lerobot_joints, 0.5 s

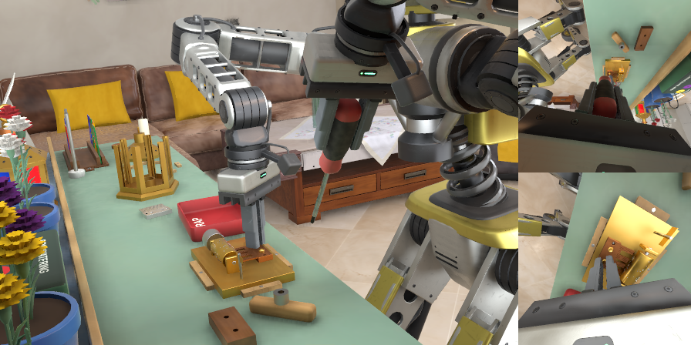R joints 103 17 -109 112 -84 71 -36, 350 -19 38, 0 0 -100, 80 61 0, 8. L joints 137 77 -113 119 -46 83 120, 328 225 241, -1 -53 -85, 97 -21 13, 29. Torso joints 325. Base. Camera 648 797 388, -35 -90 -27, -92 38 -9
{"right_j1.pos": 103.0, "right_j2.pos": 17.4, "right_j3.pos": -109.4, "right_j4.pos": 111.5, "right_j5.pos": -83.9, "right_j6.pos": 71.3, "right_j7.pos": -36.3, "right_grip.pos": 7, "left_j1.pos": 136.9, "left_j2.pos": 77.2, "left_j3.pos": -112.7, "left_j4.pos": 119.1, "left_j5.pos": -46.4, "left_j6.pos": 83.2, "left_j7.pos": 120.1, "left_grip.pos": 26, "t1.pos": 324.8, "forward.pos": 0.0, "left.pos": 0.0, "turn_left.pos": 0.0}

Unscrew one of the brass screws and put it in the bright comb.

{"right_j1.pos": 101.0, "right_j2.pos": 18.0, "right_j3.pos": -107.6, "right_j4.pos": 111.4, "right_j5.pos": -85.2, "right_j6.pos": 73.0, "right_j7.pos": -99.5, "right_grip.pos": 6, "left_j1.pos": 136.8, "left_j2.pos": 77.3, "left_j3.pos": -112.7, "left_j4.pos": 119.2, "left_j5.pos": -46.4, "left_j6.pos": 83.1, "left_j7.pos": 120.0, "left_grip.pos": 17, "t1.pos": 326.1, "forward.pos": -0.2, "left.pos": 0.0, "turn_left.pos": 0.0}
